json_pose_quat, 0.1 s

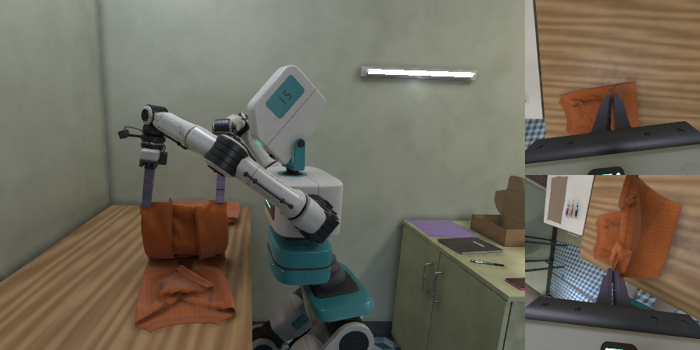R 311 55 235, 5 52 -85, 6 -85 -52, 4. L 530 71 236, 13 1 -99, 7 -100 0, 8. Base. Camera 321 1073 518, -14 -97 -19, -99 13 3
{"right": {"position": [0.311, 0.055, 0.235], "rotation": [0.272, -0.962, -0.022, -0.030], "gripper": 0.004}, "left": {"position": [0.530, 0.071, 0.236], "rotation": [0.004, -0.997, -0.036, -0.065], "gripper": 0.008}, "base": [0.000, 0.000, 0.000]}

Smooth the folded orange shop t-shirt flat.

{"right": {"position": [0.312, 0.045, 0.235], "rotation": [0.272, -0.962, -0.010, -0.034], "gripper": 0.006}, "left": {"position": [0.532, 0.054, 0.236], "rotation": [0.004, -0.997, -0.022, -0.070], "gripper": 0.007}, "base": [0.000, 0.000, 0.024]}
